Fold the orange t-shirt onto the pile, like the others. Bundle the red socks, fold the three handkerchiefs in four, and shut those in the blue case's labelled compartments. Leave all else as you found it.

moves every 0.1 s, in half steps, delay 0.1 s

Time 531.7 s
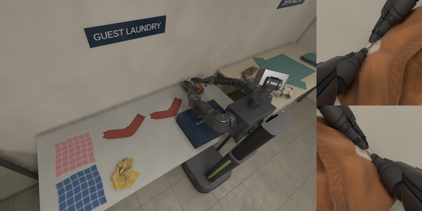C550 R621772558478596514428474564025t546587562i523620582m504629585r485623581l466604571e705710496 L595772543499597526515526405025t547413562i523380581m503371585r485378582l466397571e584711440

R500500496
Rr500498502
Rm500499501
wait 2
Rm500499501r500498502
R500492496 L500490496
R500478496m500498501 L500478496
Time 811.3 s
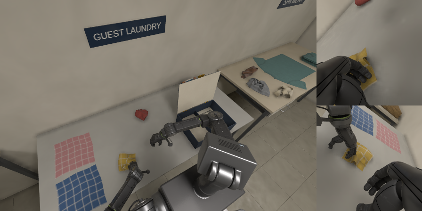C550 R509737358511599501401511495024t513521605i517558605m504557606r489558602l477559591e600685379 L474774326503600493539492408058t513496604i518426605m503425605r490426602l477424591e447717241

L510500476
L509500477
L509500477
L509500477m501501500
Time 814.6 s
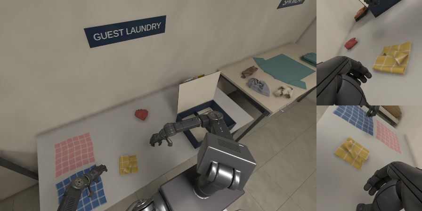C550 R509737358511599501401511495024t513521605i517558605m504557606r489558602l477559591e600685379 L422745309505600508450510414058t513496604i518426605m503425606r490426602l477424591e429670226

L489494496502508501500
hold
L503498499500500500500
hold
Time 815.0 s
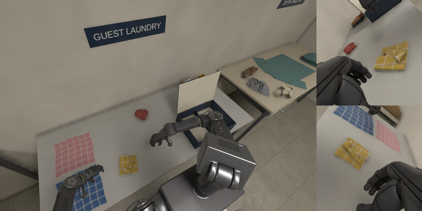C550 R509737358511599501401511495024t513521605i517558605m504557606r489558602l477559591e600685379 L419744308506599509445511417058t513496604i518426605m503425606r490426602l477424591e429670226

hold
L512504503499492502500t500497500i500503500m500503499r500503500l500503500
L526510508497484501500t500495500i500505500m500505499r500505500l500505500
L542518515496474502500t500495500i500505500r500505500l500505500
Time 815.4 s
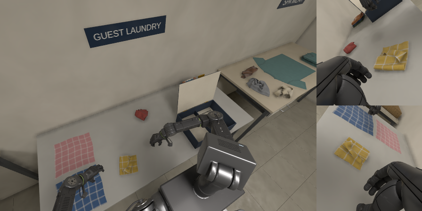C550 R509737358511599501401511495024t513521605i517558605m504557606r489558602l477559591e600685379 L420745309506599509446511416057t513496604i518426605m503426606r490426602l477424591e429671226

L556524523495466501500t500495500i500505500m500505500r500505500l500502499
L563528527495462501500t500498500i500501500m500500501l499501499
L566528529496460500500t500493500i500504500m500502500l499499498
L566526529497460501500t499500500i500501500m501500500l499497498
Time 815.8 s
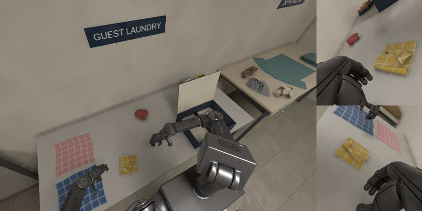C550 R509737358511599501401511495024t513521605i517558605m504557606r489558602l477559591e600685379 L428749312503600506463507407046t513490604i518432605m503431605r490432602l478433594e429671226

L567526527497460501500t500495500i500503500m500502500l499498498
L567526527496460502500t500501500i500501500m500502500
L566526529495458501500i500500501
L564526530496458502500i500499500
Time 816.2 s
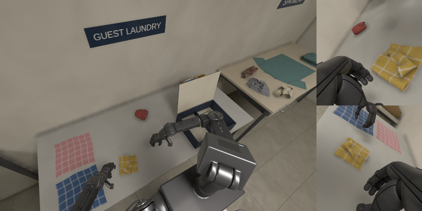C550 R509737358511599501401511495024t513521605i517558605m504557606r489558602l477559591e600685379 L441755317502600503489503401041t513487605i518434605m503433605r490433602l477431592e430679228

L561528531496458502500
L556528528496460502500
L549530524496466502500
L535530516499478502500
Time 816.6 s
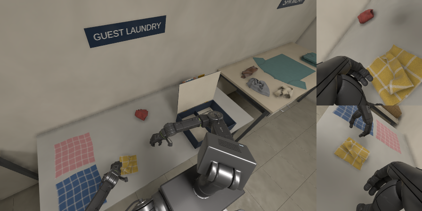C550 R509737358511599501401511495024t513521605i517558605m504557606r489558602l477559591e600685379 L451760323500600500514500401042t513488604i518433605m503433605r490433602l476431592e433693232

L521534508
L512534503
L507532500
L504528500
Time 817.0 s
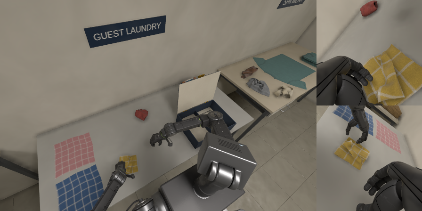C550 R509737358511599501401511495024t513521605i517558605m504557606r489558602l477559591e600685379 L454765324500600500521500402042t513488604i518433605m503433605r490433602l476431592e436699233

L503522499
L503518499
L501512498
hold
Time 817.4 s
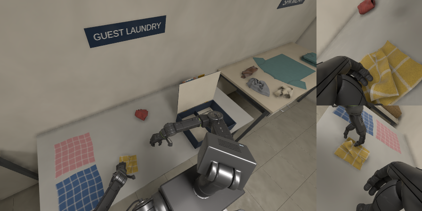C550 R509737358511599501401511495024t513521605i517558605m504557606r489558602l477559591e600685379 L455770324500600500520500402042t513488604i518433605m503433605r490433602l476431592e437702233

L501502498
hold
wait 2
Lt500495500i500505500m500505500r500505500l500505500
hold
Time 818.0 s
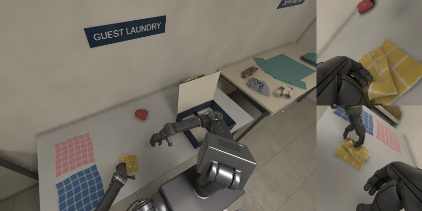C550 R509737358511599501401511495024t513521605i517558605m504557606r489558602l477559591e600685379 L455771324500600500520500402042t513488604i518433605m503433605r490433602l476431592e438702233

Li500505500m500505500l500505500
Lt500496500i500505500m500505500r500505500l501505500
Lt500496500i500505500m500505500r500505500l501505500
Lt500496500i500505500m500505500l500505500
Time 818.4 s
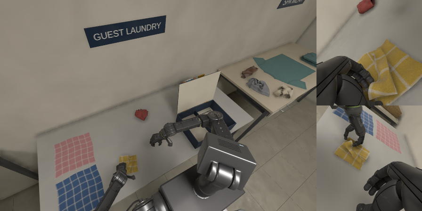C550 R509737358511599501401511495024t513521605i517558605m504557606r489558602l477559591e600685379 L455771324500600500520500402032t513483605i518439605m503439605r490438602l477437592e438702233

Lt500496500i500505500m500505500r500505500l500505500
Lt500496500i500505500m500505500r500504500l500505500
Lt500496500i500505500m500505500r500505500l500505500
Lt500495500i500505500m500505500r500505500l500505500
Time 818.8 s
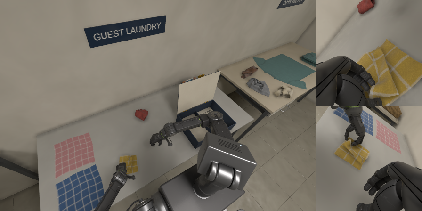C550 R509737358511599501401511495024t513521605i517558605m504557606r489558602l477559591e600685379 L455771324500600500520500402020t513478605i518446605m503446605r490445602l477444592e438702233

Lt500495500i500505500m500505500r500504500l500505500
Lt499495500i500505500m500505500r500505500l500505500
Lt499495500i500506500m500505500r500505500l500505500
Lt500495500i500506500m500505500l500505500
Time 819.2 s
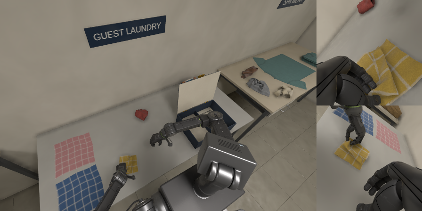C550 R509737358511599501401511495024t513521605i517558605m504557606r489558602l477559591e600685379 L455771324500600500520500402010t513473605i518451606m503451605r490449602l477449592e438702233

Lt500495500i500506500m500505500r500505500l500505500
Lt500495500i500506499m500505500r500505500l500505500
Lt500494500i500506499m500505500l500505500
Lt500493499i500506498m500506499r500505500l500505500
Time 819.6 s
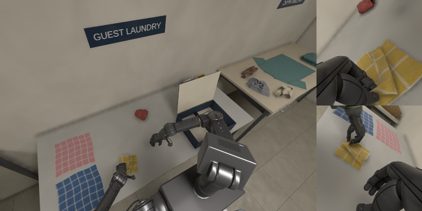C550 R509737358511599501401511495024t513521605i517558605m504557606r489558602l477559591e600685379 L455771324500600500520500402000t513469605i518457606m503457606r490456602l476456592e438702233

Li500504499m500504499r500505500
Lt501489497i499505498m500504498
Lt501484495i499507497m501505497
Lt501483494i499509496
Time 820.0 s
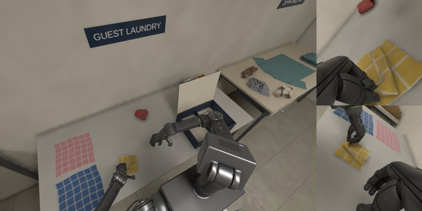C550 R509737358511599501401511495024t513521605i517558605m504557606r489558602l477559591e600685379 L455771324500600500520500402000t512470606i518458606m503458607r490461602l476460592e438702233

hold
hold
Lm500506497
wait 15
L504492498499500502500e495494504
L506486497500500504500e495494504
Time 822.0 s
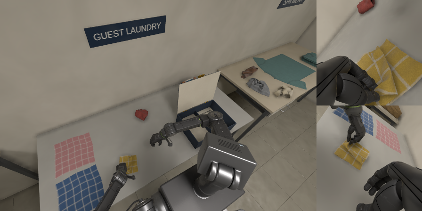C550 R509737358511599501401511495024t513521605i517558605m504557606r489558602l477559591e600685379 L455771324500600500520500402000t513469606i520457606m503458606r490462602l476460592e437702233

L507478495498500508500
L510474494497500512500
L510472494496500514500
L513470494496500514500
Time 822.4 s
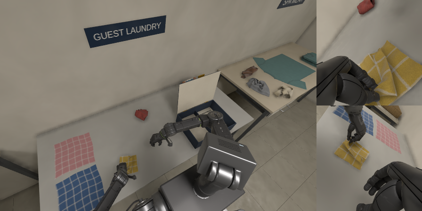C550 R509737358511599501401511495024t513521605i517558605m504557606r489558602l477559591e600685379 L456767323495600499520500402000t513469606i520457606m503458606r490462602l476460592e437701234

L515470495496500514500
L516470496496500514500
L516472496498500515500
L516472496497500517500
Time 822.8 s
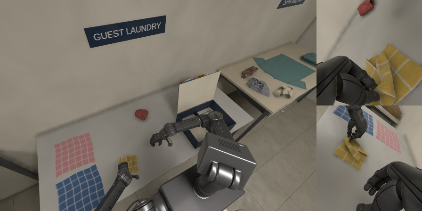C550 R509737358511599501401511495024t513521605i517558605m504557606r489558602l477559591e600685379 L457763323487599497520500402000t513469606i520457606m503458606r490462602l476460592e437702234

L516472496497500517500
L516474496495500516500
L515476497497500512500
L512480495497500510500
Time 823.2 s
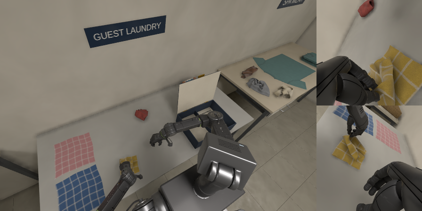C550 R509737358511599501401511495024t513521605i517558605m504557606r489558602l477559591e600685379 L460758322476597495520500402000t513469606i520457606m503458606r490462602l476460592e438704236

L508486498
hold
L503498499
hold
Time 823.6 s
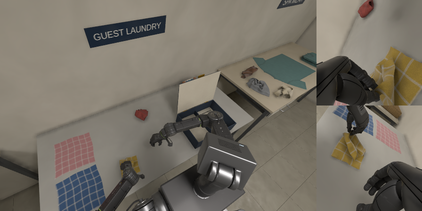C550 R509737358511599501401511495024t513521605i517558605m504557606r489558602l477559591e600685379 L461756322473596494520500402000t513469606i520457606m503458606r490462602l476460592e438705237

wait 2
L508500498499500506500
L517502498498500511500
L522502499498500515500e531544506
L527500506498502515500e559568497
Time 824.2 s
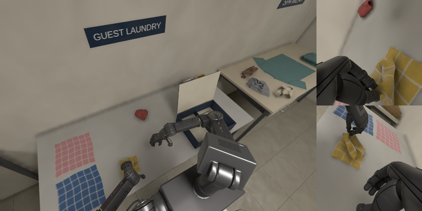C550 R509737358511599501401511495024t513521605i517558605m504557606r489558602l477559591e600685379 L462756322470595494520500402000t513469606i520457606m503458606r490462602l476460592e440708238

L544490528506510513500e649630478
L524498510501502514500e739652454
L510512483492494521500e761626452
L503522467487490527500e703568470
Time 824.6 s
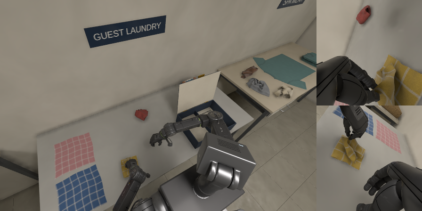C550 R509737359511599501401511495024t513521605i517558605m504557606r489558602l477559591e600685379 L467755325463593496517503402000t513469606i520457606m503458606r490462602l476460592e473731231

L518524481490494529500e627530493
L524522495494498527500e580516502
L525522501496500523500e561510503
L525520501495500520500e552508502
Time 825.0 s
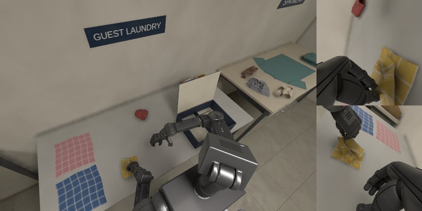C550 R509737358511599501401511495024t513521605i517558605m504557606r489558602l477559591e600685379 L469759321450586489521500402000t513469606i520457606m503458606r490462602l476460592e489734230

R502498497 L525516501496500519500e540504502
L522514501498500515500e526502503
L513508501499502509500e512502503
hold
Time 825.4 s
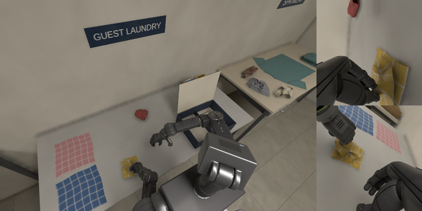C550 R509737358511599501401511495024t513521605i517558605m504557606r489558602l477559591e600685379 L473762322440579487521500402000t513469606i520457606m503458606r490462602l476460592e497735230

L501502498
hold
hold
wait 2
L499500497
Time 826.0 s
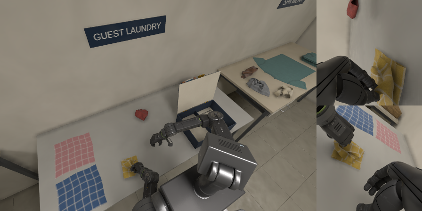C550 R509737358511599501401511495024t513521605i517558605m504557606r489558602l477559591e600685379 L473762322440579488520500402000t513469606i520457606m503458606r490462602l476460592e497735230

L497500498
hold
hold
hold
L492490498501498494500e502500501
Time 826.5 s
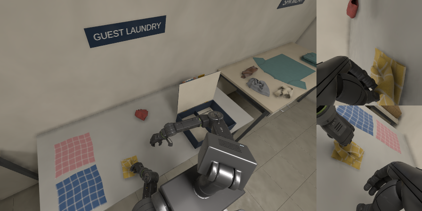C550 R509737358511599501401511495024t513521605i517558605m504557606r489558602l477559591e600685379 L473763322440579488520500402000t513469606i520457606m503458606r490462602l476460592e497735230

L482480494503498488500e504498500
L473470494505500480500e505498499
L467466493506500473500
L463462492506500469500e461498500
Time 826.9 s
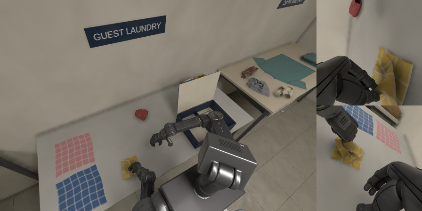C550 R509737358511599501401511495024t513521605i517558605m504557606r489558602l477559591e600685379 L470759321447584489520500402000t513469606i520457606m503458606r490462602l476460592e497735230

L461458491507500467500e443496502
L461456491510500471500
L463456492513500473500
L463456492516500477500
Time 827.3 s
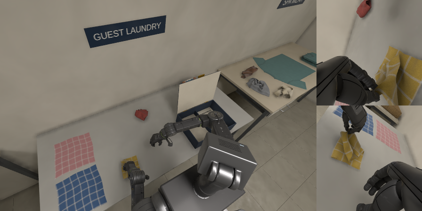C550 R509737358511599501401511495024t513521605i517558605m504557606r489558602l477559591e600685379 L464753320463593493520501402000t513469606i520457606m503458606r490462602l476460592e490734230

L466456492515502479500
L466458492514502480500
L468460491514502480500e453482485
L472464493513500482500e450480483
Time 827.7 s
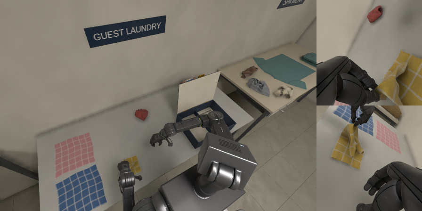C550 R509737358511599501401511495024t513521605i517558605m504557606r489558602l477559591e600685379 L458745320476597502520506402000t513469606i520457606m503458606r490462602l476460592e483733228

L476470493510500487500e453478482
L484480495507500492500e469486489
hold
hold
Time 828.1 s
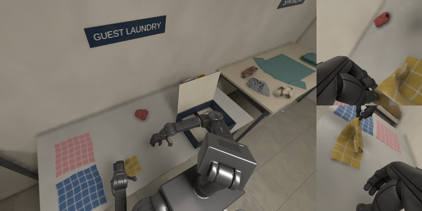C550 R509737358511599501401511495024t513521605i517558605m504557606r489558602l477559591e600685379 L454741319484598507520510403000t513469606i520457606m503458606r490462602l476460592e475729225

hold
hold
hold
hold
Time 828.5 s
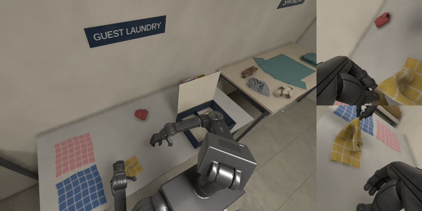C550 R509737358511599501401511495024t513521605i517558605m504557606r489558602l477559591e600685379 L454741319484598507520511403000t513469606i520457606m503458606r490462602l476460592e475729225

L503498499
hold
hold
hold
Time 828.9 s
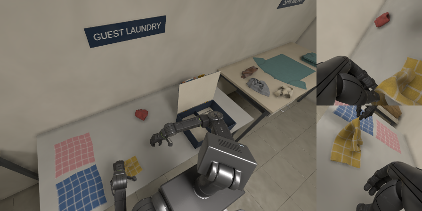C550 R509737358511599501401511495024t513521605i517558605m504557606r489558602l477559591e600685379 L454741319484598507520511403000t513469606i520457606m503458606r490462602l476460592e475729225

hold
hold
hold
hold
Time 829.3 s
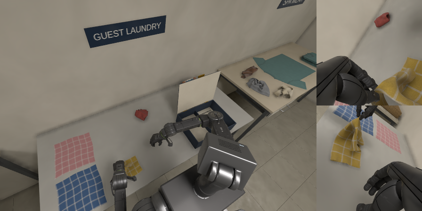C550 R509737358511599501401511495024t513521605i517558605m504557606r489558602l477559591e600685379 L454741319484598507520511403000t513469606i520457606m503458606r490462602l476460592e475729225

hold
hold
hold
R501500498502500501500m500501500l500501500 L503498499
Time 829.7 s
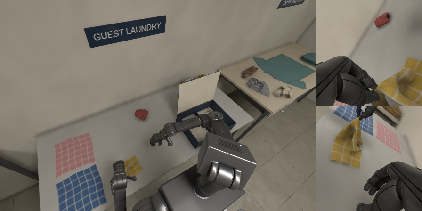C550 R509737358511599501401511495024t513521605i517558605m504557606r489558602l477559591e600685379 L454741319484598507520511403000t513469606i520457606m503458606r490462602l476460592e475729225

R502502492505500503500t500494500i500506501m500506500r500506500l500507500 L502486504500502500500e473490503
R502506485510498506500t500489500i500511501m500512500r500511500l501510500 L501472510501506498500e445480507
R502510476518494508500t500488500i500511500r500512500l500511500 L498458515500510496500e421470512
R501514470524492510500t500492500 L496450519501512494500e415462520
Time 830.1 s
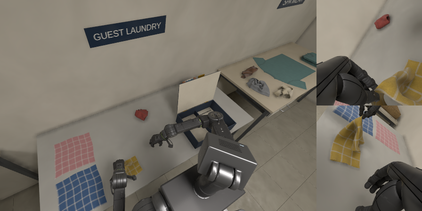C550 R509738357508599506401508494042t513512605i517567606m504567606r489567603l477568592e600687378 L454737321485599508518510402000t513469606i520457606m503458606r490462602l476460592e468726227

R500514468528492512500 L497442521501512494500e413456523
R501514466530492513500 L499440522501514494500e412450528
R501516466529492514500 L498438524501514494500e416448530
R501516466527492513500 L497438526502514492500e420442530
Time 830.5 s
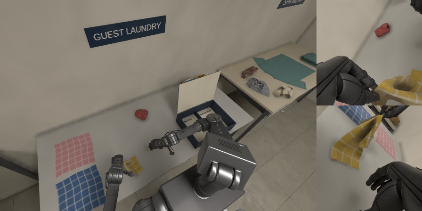C550 R509740352501598522400503491048t513509605i517569605m504569606r489571602l477571592e599690377 L454728324489599509511510401000t513469606i520457606m503458606r490462602l476460592e456720230

R502516469526494511500 L496438528501514494500e425440533
R501516470524496510500 L496438528501514494500e432438534
R500516472523498509500 L495438529501514494500e439440537
R500516472520498509500 L495438529501514494500e447440536
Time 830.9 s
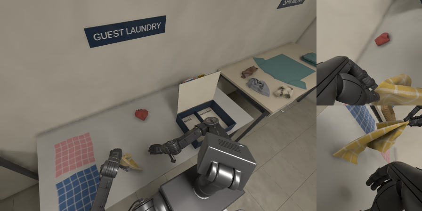C550 R508743347494592538401498488048t513509605i517569605m504569606r489571602l477571592e597697374 L453716330494599510502510401000t513469606i520457606m503458606r490462602l476460592e440707237

R502516473521498508500 L494440531501512494500e453442537
R503516474521498508500 L495440529500512496500e459446539
R503516474521498508500 L495442529500512496500e465450537
R502514476520498509500 L496444528501514494500e471454534
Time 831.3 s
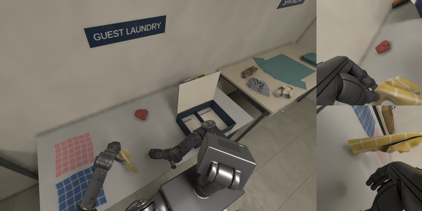C550 R508746344490587548401496486048t513509605i517569605m504569606r489571602l477571592e596701372 L451707335497599510496510401000t513469606i520457606m503458606r490462602l476460592e434700242

R501512478518498508500 L498452524501512494500e477456528
R502510480515498506500 L498458520502508497500e481462521
L500472512501504498500e488474514
L500486504
